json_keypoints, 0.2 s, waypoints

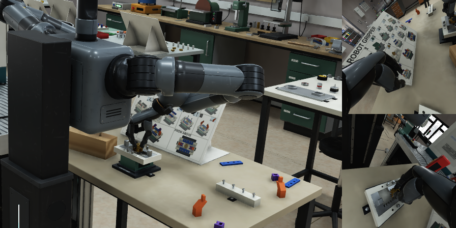R 291 0 98, -3 1 -100, -58 81 3, 8, tips 17 34 124, 24 58 125, 6 58 124, -14 43 56. L 451 301 156, 0 0 -100, -64 77 0, 19, tips 17 -29 123, 25 -64 125, 6 -64 125, -13 -41 67. Base. Camera -892 -1221 734, 71 64 -29, 69 -72 8
{"right": {"points": [294.9, -1.5, 217.6, 299.3, -11.0, 97.3, 283.4, 11.4, 98.1], "thumb": [17.2, 34.1, 123.6], "index": [24.5, 57.9, 125.3], "middle": [5.6, 58.3, 123.8], "ring": [-13.5, 42.5, 56.1]}, "left": {"points": [450.5, 300.3, 275.6, 438.4, 315.4, 155.6, 463.1, 285.7, 155.5], "thumb": [16.9, -29.2, 123.3], "index": [25.1, -64.0, 124.7], "middle": [5.6, -64.4, 124.9], "ring": [-13.1, -40.5, 66.5]}, "base": [0.0, 0.0, 0.000]}

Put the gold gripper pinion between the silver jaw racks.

{"right": {"points": [294.4, -1.2, 217.2, 296.4, -6.7, 96.9, 284.0, 8.9, 97.6], "thumb": [20.7, 51.1, 117.7], "index": [23.5, 47.2, 121.5], "middle": [5.6, 51.6, 120.4], "ring": [-13.4, 42.6, 56.0]}, "left": {"points": [450.5, 300.2, 276.3, 438.2, 315.7, 156.3, 463.4, 284.9, 156.3], "thumb": [17.0, -28.8, 123.1], "index": [24.7, -64.6, 124.7], "middle": [5.6, -64.4, 124.7], "ring": [-13.3, -40.7, 66.6]}}
